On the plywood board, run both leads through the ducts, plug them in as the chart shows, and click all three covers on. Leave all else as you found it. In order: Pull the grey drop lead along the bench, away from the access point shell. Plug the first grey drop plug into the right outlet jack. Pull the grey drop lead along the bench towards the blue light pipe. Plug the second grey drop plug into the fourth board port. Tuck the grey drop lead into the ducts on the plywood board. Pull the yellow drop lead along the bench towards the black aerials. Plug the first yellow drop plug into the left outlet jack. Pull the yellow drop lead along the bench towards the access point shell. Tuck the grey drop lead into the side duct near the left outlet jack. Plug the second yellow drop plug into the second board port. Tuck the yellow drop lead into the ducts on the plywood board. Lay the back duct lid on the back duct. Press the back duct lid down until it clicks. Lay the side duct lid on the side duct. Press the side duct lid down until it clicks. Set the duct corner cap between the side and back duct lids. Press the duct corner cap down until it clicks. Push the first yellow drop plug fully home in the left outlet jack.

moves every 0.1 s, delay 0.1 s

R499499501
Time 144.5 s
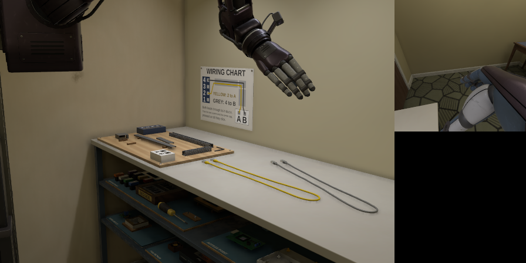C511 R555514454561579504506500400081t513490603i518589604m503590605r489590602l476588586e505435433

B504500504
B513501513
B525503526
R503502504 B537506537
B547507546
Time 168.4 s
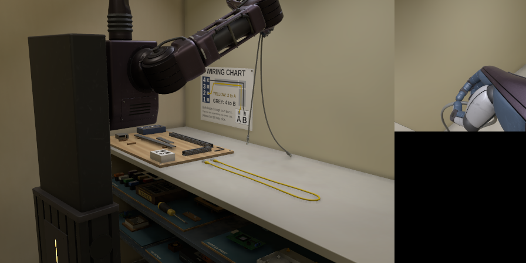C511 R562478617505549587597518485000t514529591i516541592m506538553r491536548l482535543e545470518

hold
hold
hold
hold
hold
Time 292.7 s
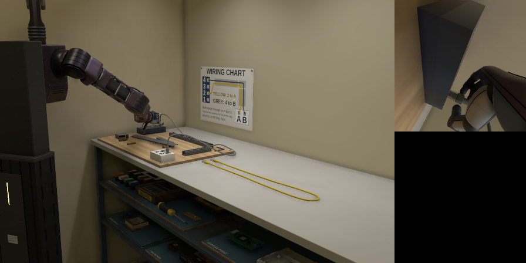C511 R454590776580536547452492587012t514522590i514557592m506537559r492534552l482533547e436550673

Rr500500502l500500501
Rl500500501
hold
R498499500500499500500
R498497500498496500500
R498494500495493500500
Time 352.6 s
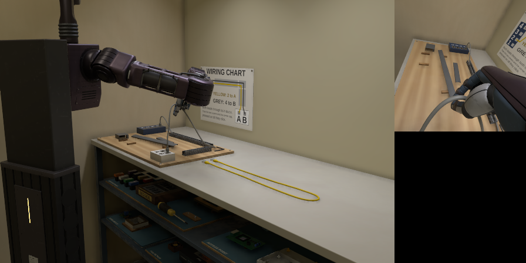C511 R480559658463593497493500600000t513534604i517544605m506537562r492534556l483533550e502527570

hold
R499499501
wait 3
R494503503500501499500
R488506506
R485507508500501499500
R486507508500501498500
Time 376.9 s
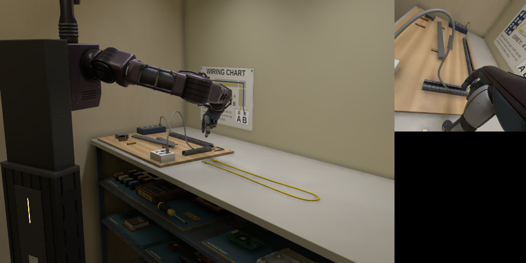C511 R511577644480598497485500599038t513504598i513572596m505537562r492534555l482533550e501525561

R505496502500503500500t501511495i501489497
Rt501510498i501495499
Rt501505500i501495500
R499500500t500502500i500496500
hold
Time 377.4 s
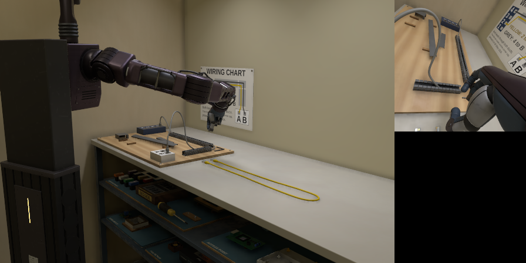C511 R514575644479598498489500599019t514518590i514562591m505537562r492534555l482533550e501525562

Rt500501500 B498496498
B495489494
Rt500505499i501494498m500500499r500500499l500500499 B490481490
Rt500502500i500499500m500499500r499500500l500499500 B486473485
Rt500506498i501494498m500500499r500500499l500500499 B482466481
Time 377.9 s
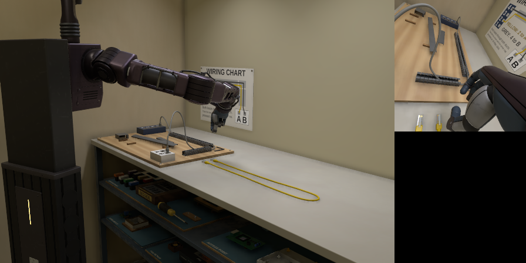C511 R519576637480598498491500600013t514521590i515556591m505537562r492534555l482533550e503525557

Rt500499500i499503501m500500501r500500501l501500500 B479460477
B476455475
Rt500498501 B473450472
Ri500501500 B472447471
B470445469
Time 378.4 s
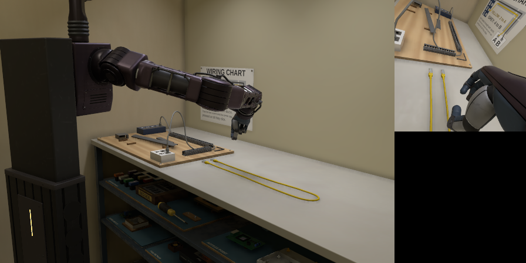C511 R537576600479598500501500600014t514521590i514558592m505537562r492534556l483533550e513525524

B470444468
B469444468
B471446470
B472448471
B474452473
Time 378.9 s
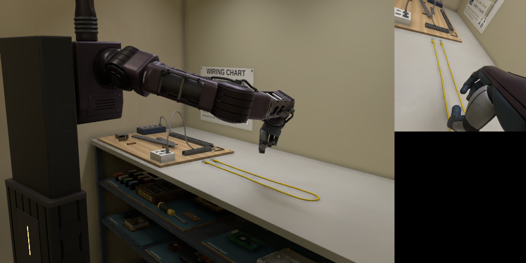C511 R553576557480598502512500599013t514521590i514558591m505537562r492534556l483533550e522525480

B476456475
B480462478
B484468482
B488476487
B492484491
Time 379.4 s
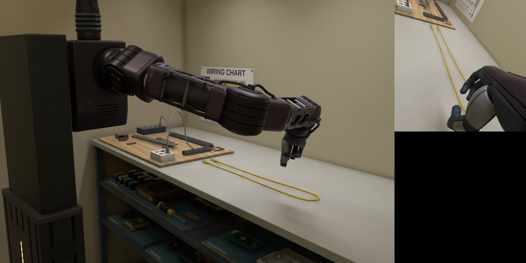C511 R563575518480598504521500598013t514521590i514558591m505537562r492534556l483533550e525525446

B495491495
hold
hold
hold
hold
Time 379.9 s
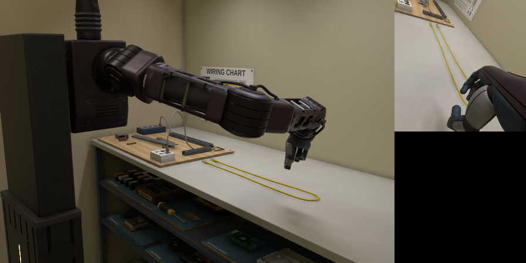C511 R564575513480598504522500598013t514521590i514558591m505537562r492534556l483533550e525525439

hold
hold
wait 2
R499500501
R499502501499502501500
R500505501497505501500
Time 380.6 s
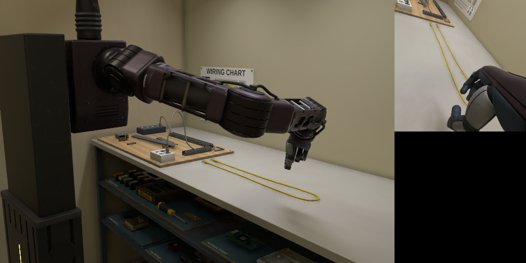C511 R564575513480598504522500598013t514521590i514558591m505537562r492534556l483533550e525525439

R501508502495508502500
R501512503494511503500e503501505
R502515503493514503500e504498505
R503516503493516502500e504498505
R504517504493519501500e504499506
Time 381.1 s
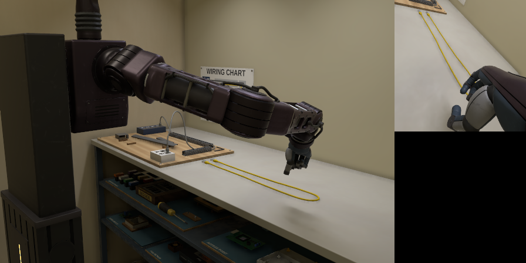C511 R565581513476597499538510592013t514521590i514558591m505537562r492534556l483533550e526525441

R505518506493521500500e505499508
R506518507494522499500e505498508
R507517508496523498500e506499510
R508515508498523497500e506498510
R508512509501523496500e506496509
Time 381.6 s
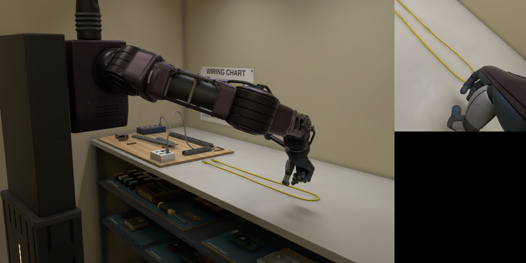C511 R568591516475597498569519570013t514521590i514558591m505537562r492534556l483533550e529525446

R507510511503522495500e505495508
R507507512506520495500e506495510
R507505512508518495500e506494510
R505503511509516495500e505493508
R503501511510513496500e505492508
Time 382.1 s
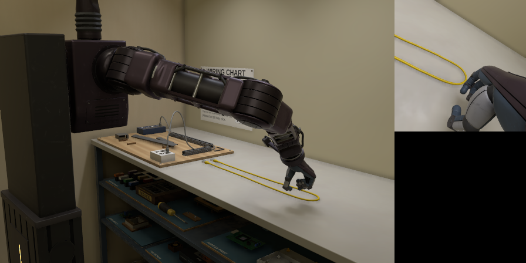C511 R572596521483598511589511543013t514521590i514558591m505537562r492534556l483533550e532522451

R502500510510511498500e505492508
R501499509510509499500e504492506
R499499507509507500500e503494505
R498499505508506500500e503493505
R497499504507505501500e502494503
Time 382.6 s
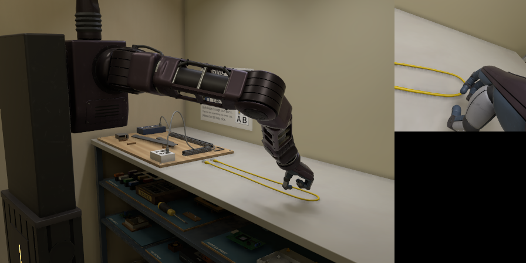C511 R574596527492594532597500524013t514521590i514558591m505537562r492534556l483533550e535518455

R498498503506504501500e502494503
R498499502504502501500
R498499502503501501500
hold
hold
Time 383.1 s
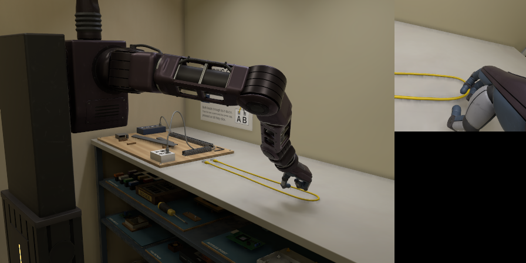C511 R574596529492591541598500518013t514521590i514558591m505537562r492534556l483533550e535516456

R500501502499500499500
R504511511495500499500e506502520
R508521520492501498500e510507538
R507522518494501498500
R503518509497500499500
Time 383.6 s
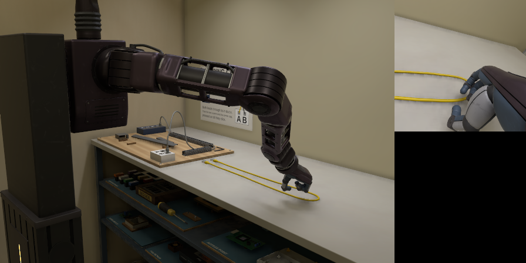C511 R576600533493593536598500518013t514521590i514558591m505537562r492534556l483533550e537518464

R501509501
hold
hold
hold
hold
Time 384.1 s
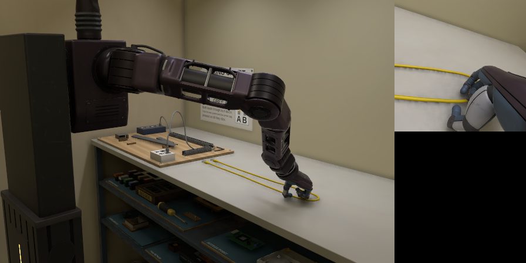C511 R577605535494594534598500518013t514521590i514558591m505537562r492534556l483533550e538521468

hold
hold
R498499500
hold
R499499500
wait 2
R499500500
R499501500
R499503501
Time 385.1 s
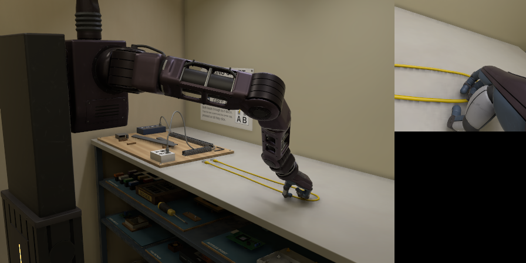C511 R577605535494594534598500518013t514521590i514558591m505537562r492534556l483533550e538521468

R499504501
R499503500
R499499500
Rt500499501
hold
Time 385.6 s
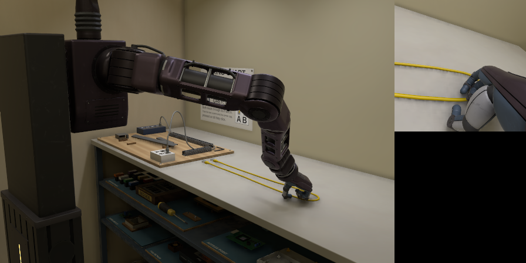C511 R577606535494594534598500518013t514522590i514557591m505537562r492534556l483533550e538522468

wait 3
Rt500505500i500495501
hold
hold
Ri501494500
R499500500t500501500i501494500
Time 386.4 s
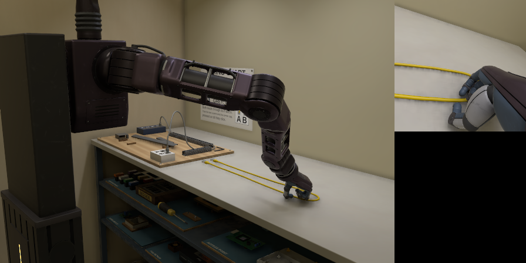C511 R577606535494594534598500518007t515526591i515553592m505537562r492534556l483533550e538522468

Rt500501500i501494500
Rt500502500i501494500
R499501500t500503500i501495499
Rt500504500i501495499
Rt500504500i501495499
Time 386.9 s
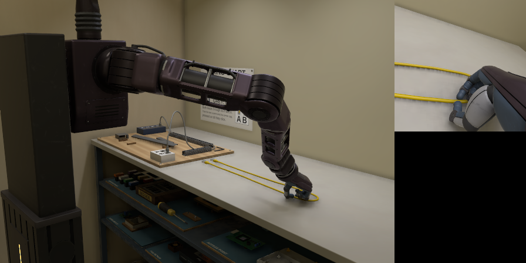C511 R577606535494594534598500518000t515528590i516544592m505537562r492534556l483533550e538522468

R499500501t499504500
Rt499505500i500495498
Rt500502499i500497498
Rt500505497i500495496m500500498r500500498l500500499
Ri501494496m500500497l500500498
Rr500500497
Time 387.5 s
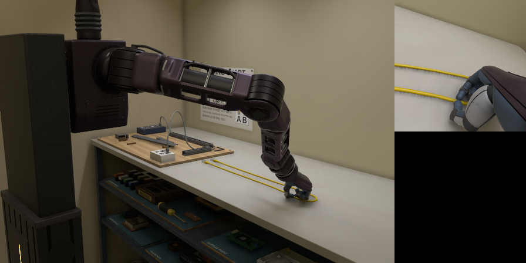C511 R577606535494594534598500518000t515529591i516543592m505537561r492534555l482533549e538522468

Rm500500497l500500498
Rm500500497r500500498l500500498
Rr500500498
Rt500507497i501493495m500500497r500500498l500500498
Rt500510495i501490493r500500498
Rt501511494i502489492m500500498r500500498l501501498
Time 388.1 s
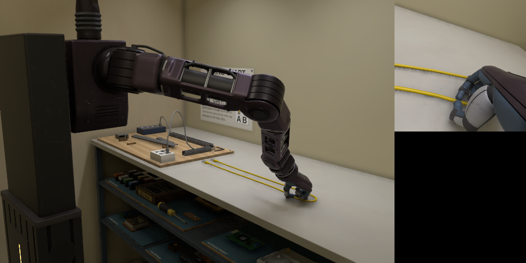C511 R577606535494594534598500518000t515529590i516543592m505537557r492533551l482533546e538522468

Rm500500498r500501498
Rl500501498
Rm500501498r500501498
hold
R499499500r500501499l500501499
R499496501
R499492501
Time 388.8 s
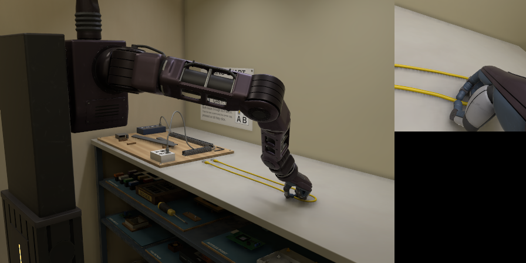C511 R576606535494594534598500518000t515529590i516543592m505538553r492535548l482535543e538522468

R498488501t500508497i501492495r499501499
R498486502501500501500t500506498i501494496
R497483504502501501500
R496482504503501501500
R497481504504501500500r500500501l500500501
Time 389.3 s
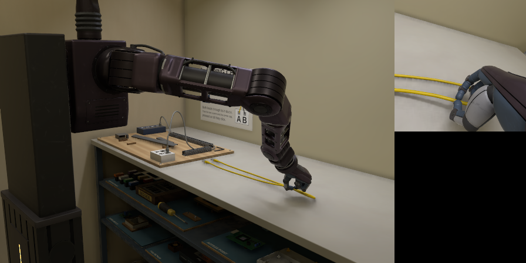C511 R576599536494593536599500517000t515530591i517543592m505538553r491536547l482535543e538518466

R497482503504501500500
R497489502m500500501
R498496501
hold
hold
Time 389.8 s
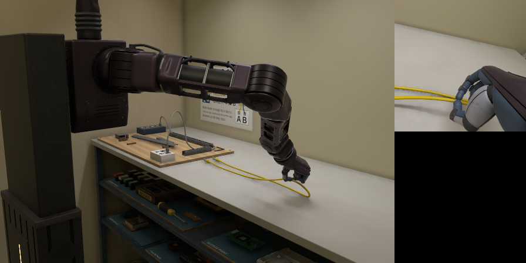C511 R575594537494592540599500516000t515530591i517543592m505538554r491536548l481535543e538516463

hold
hold
hold
R499477505504501502500e500487495
R499455510508502504500e499476489
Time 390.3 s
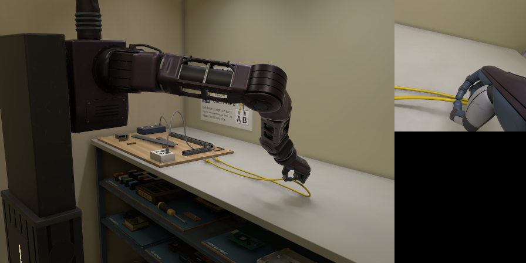C511 R575593538493591540599500516000t515530591i517543592m505538554r491536548l481535543e538516463

R498444513509503504500t500506497e499474489
R497445513509503504500
R496445515509503504500
R494447517509503504500
R492448520508504504500e499481501
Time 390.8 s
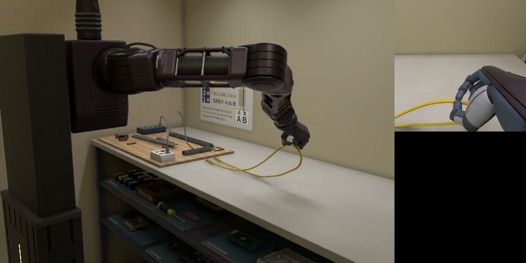C511 R574564545489583555599505511000t515530591i517543592m505538554r491536548l481535543e537504458

R491449522508504504500e500481505
R490449523508503504500e500483506
R489450523508503504500e500484508
R488451523507503504500e500484510
R487452525507504503500e500482513
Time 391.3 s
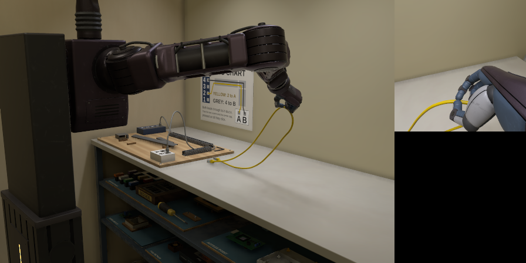C511 R570537557488573567599512505000t515530591i517543592m505538554r491536548l481535543e536495460

R486454528507504502500e500481517
R484455531507504502500e500481521
R482457532507505501500e499481524
R481457533507505501500e498480526
R481458533507505501500e496479529
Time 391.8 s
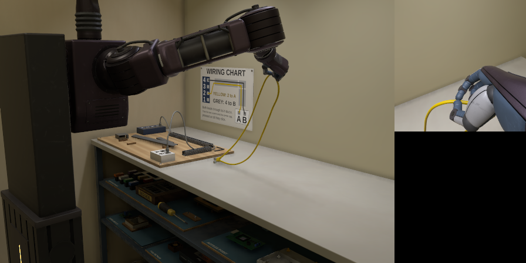C511 R562513573491564577599515499000t515530591i517543592m505538554r491536548l481535543e536485470

R481459533507505501500e494479530
R481459534506505501500m500500499r500500499e492479532
R482459534505505501500e489479534
R481459535504505500500e486478537
R481459536503506500500t500507497l500500499e482478539
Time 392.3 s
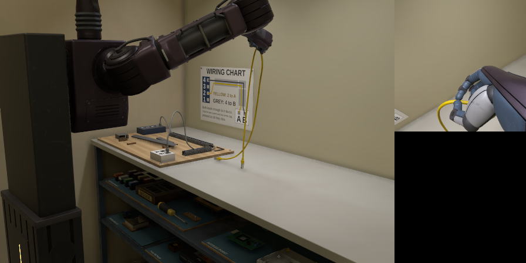C511 R554494589496556583598518493000t515530591i517543592m505538553r491536547l481535543e533473487

R481460536503506500500t500508496i500492494r500501500e479479541
R480459537503506501500t500509496i501491494e475482542
R481459536503506500500t501510495i501490493e471484543
R481460536503506500500e467486544
R481460536503506500500t501511494i502489492
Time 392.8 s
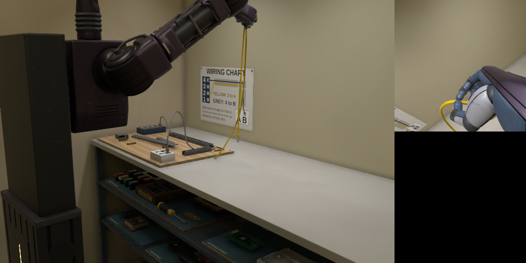C511 R544470610505551586596520482000t515530591i516543592m505538553r491536547l481535543e520463510

R482462534502505500500
R488476521502504500500
R495490507
hold
hold
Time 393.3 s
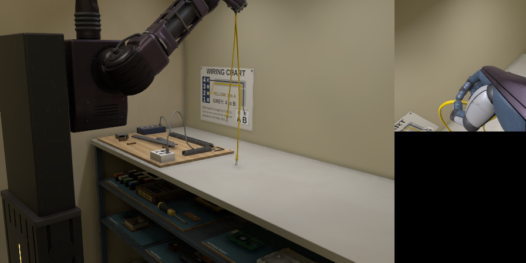C511 R538458622511549586595521477000t515530591i516543592m505538553r491536547l481535543e504460528

hold
hold
R497500501
R497500500
hold
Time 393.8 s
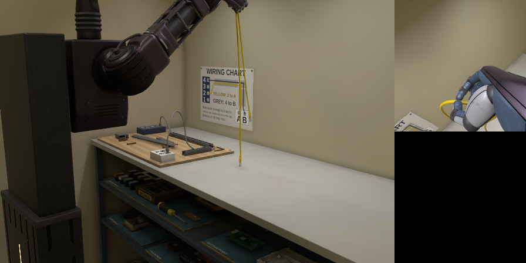C511 R539458622511549587595521477000t515530591i516543592m505538553r491536547l481535543e505460528

hold
hold
hold
hold
hold
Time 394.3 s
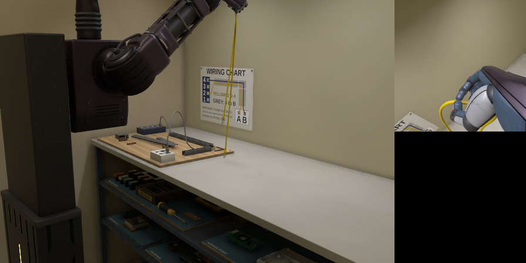C511 R539458621511549587595521477000t515530591i516543592m505538553r491536547l481535543e505460528

hold
hold
hold
hold
hold
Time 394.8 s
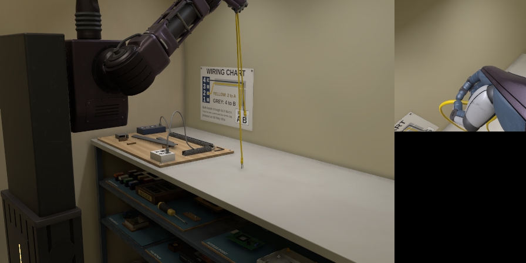C511 R539458621511549587595521477000t515530591i516543592m505538553r491536547l481535543e505460528

hold
hold
hold
hold
hold
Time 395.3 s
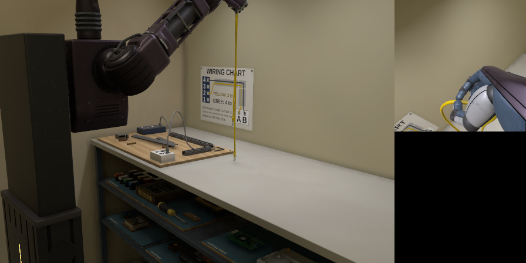C511 R539458621511549587595521477000t515530591i516543592m505538553r491536547l481535543e505460528

hold
hold
hold
hold
hold
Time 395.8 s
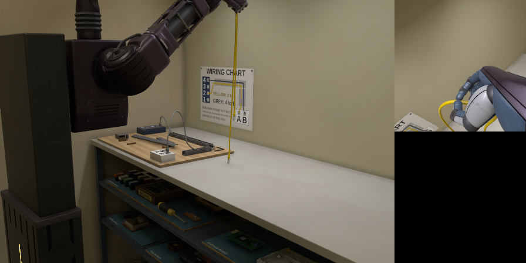C511 R539458621511549587595521477000t515530591i516543592m505538553r491536547l481535543e505460528

hold
hold
hold
hold
hold
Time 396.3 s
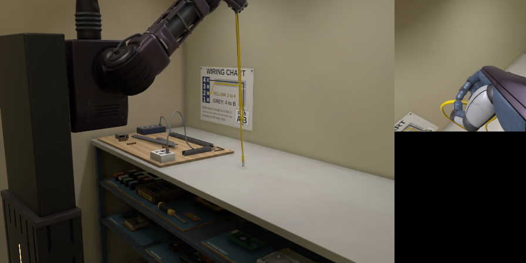C511 R539458621511549587595521477000t515530591i516543592m505538553r491536547l481535543e505460528

hold
hold
hold
hold
hold
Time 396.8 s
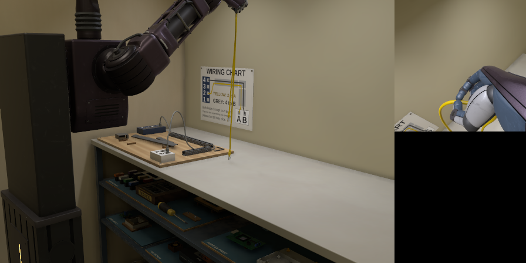C511 R539458621511549587595521477000t515530591i516543592m505538553r491536547l481535543e505460528

hold
hold
hold
hold
hold
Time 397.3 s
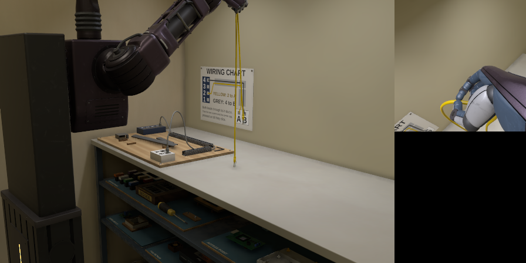C511 R539458621511549587595521477000t515530591i516543592m505538553r491536547l481535543e505460528

hold
hold
hold
hold
hold
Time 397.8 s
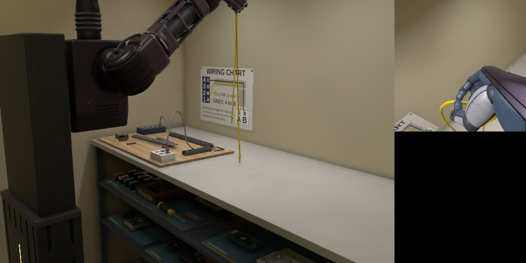C511 R539458621511549587595521477000t515530591i516543592m505538553r491536547l481535543e505460528

hold
hold
hold
hold
hold
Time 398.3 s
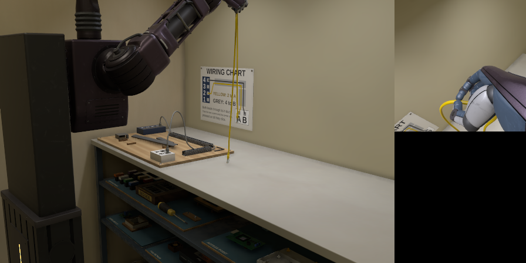C511 R539458621511549587595521477000t515530591i516543592m505538553r491536547l481535543e505460528

hold
hold
R510512486499500500500
R522525472
R531528462498500500500e537504458
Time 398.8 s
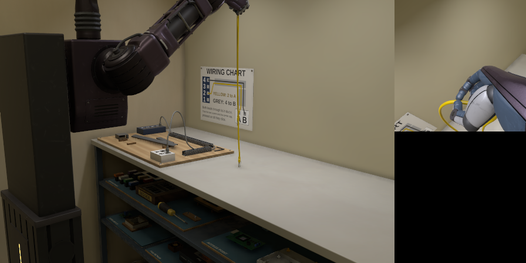C511 R541461618511550586595520476000t515530591i516543592m505538553r491536547l481535543e507460525

R533524460497500500500e529505460
R531521461495501500500e524506464
R529521463494501499500e522509466
R528523464494501499500e519510468
R528526465494501499500e517512469
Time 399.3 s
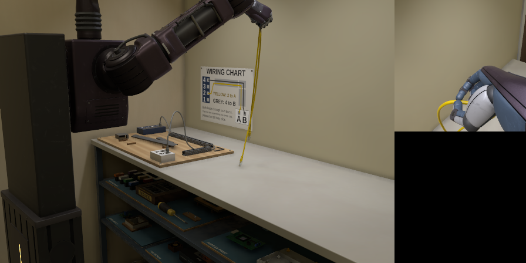C511 R557473600512555583595518474000t515530591i516543592m505538553r491536547l481535543e523464505

R527530465493501499500e515513471
R524533467492501500500
R522534469492501500500
R522534469492501499500t501510495i502490493
R522535469492501499500t501509496i502491494
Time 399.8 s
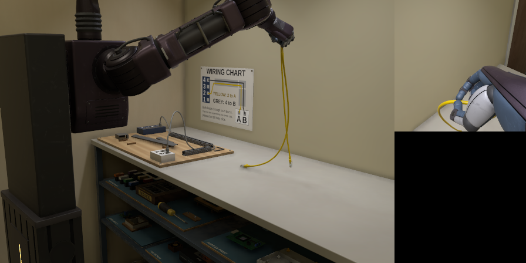C511 R573492580514565574595513470000t515530591i516543592m505538553r491536547l481535543e531471490

R523534468492501499500t501508496i502492494e508514478
R523535468492501500500t501507497i502493496r500500499e506513478
R523535468492501500500t501508496i502492494e505514480
R522535469493501499500t501507497i502493496e505516481
R521536470493500499500t501506497e505517483
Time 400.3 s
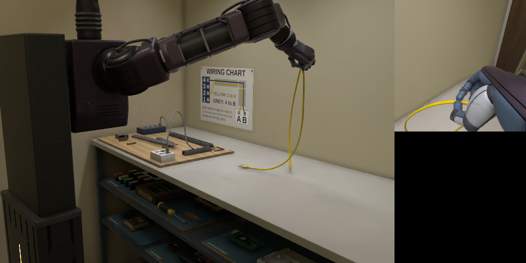C511 R586511562516575564594508467000t515530591i516543592m505538553r491536547l481535542e535479478

R520539472492499500500i501494496e504517486
R518542475492499500500r500500501e504518490
R516544477492499500500l501500501e504518492
R514545479492498501500e504518495
R514546479492497501500m500500501e503517496
